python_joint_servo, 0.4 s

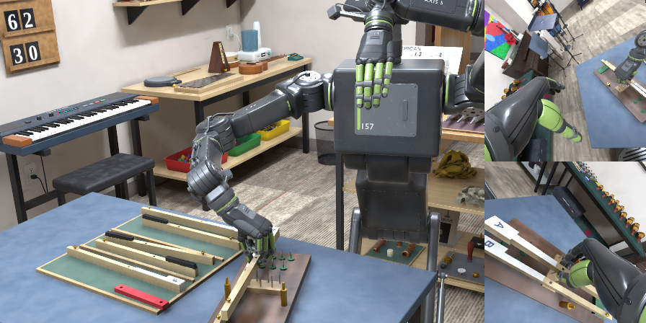R joints 72 42 -73 64 112 -79 -78, 540 -232 895, 0 0 -100, -7 100 0, 8, tips 15 33 125, 21 56 126, 4 56 124, -10 41 66, -21 39 60. L joints 129 17 -83 95 93 -97 78, 427 -3 1251, 0 0 -100, -100 0 0, 96, tips 15 12 123, 21 -106 124, 4 -106 125, -13 -107 122, -28 -104 102. Torso joints 415. Base. Camera 1752 185 1556, -89 -32 -32, -32 94 -5
right.servo_j([1.263, 0.733, -1.272, 1.118, 1.956, -1.385, -1.355])
right.gripper.move(0.008)
right.move_thumb(0.015, 0.033, 0.125)
right.move_index(0.021, 0.056, 0.126)
right.move_middle(0.004, 0.056, 0.124)
right.move_ring(-0.010, 0.041, 0.066)
right.move_little(-0.021, 0.039, 0.060)
left.servo_j([2.255, 0.297, -1.456, 1.657, 1.618, -1.694, 1.366])
left.gripper.move(0.096)
left.move_thumb(0.015, 0.012, 0.123)
left.move_index(0.021, -0.106, 0.124)
left.move_middle(0.004, -0.106, 0.125)
left.move_ring(-0.013, -0.107, 0.122)
left.move_little(-0.028, -0.104, 0.102)
torso.move(0.415)
base.move(0.000, 0.000, 0.000)

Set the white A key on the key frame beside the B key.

right.servo_j([1.255, 0.736, -1.268, 1.121, 1.956, -1.376, -1.362])
right.gripper.move(0.000)
right.move_thumb(0.016, 0.047, 0.121)
right.move_index(0.020, 0.048, 0.123)
right.move_middle(0.005, 0.049, 0.121)
right.move_ring(-0.010, 0.041, 0.067)
